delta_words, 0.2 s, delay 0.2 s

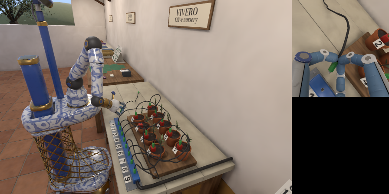R -147 579 955, 52 58 63, 76 1 -65, 2, tips 0 -14 132, 2 2 132, -9 6 131. Base. Camera 680, 1 45 89, 100 -3 0

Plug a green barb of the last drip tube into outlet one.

R left 9 down 10 near 38 tipaway 3 cw 2 tipright 3 close 2t500506497i491494494m505496497 B500500500
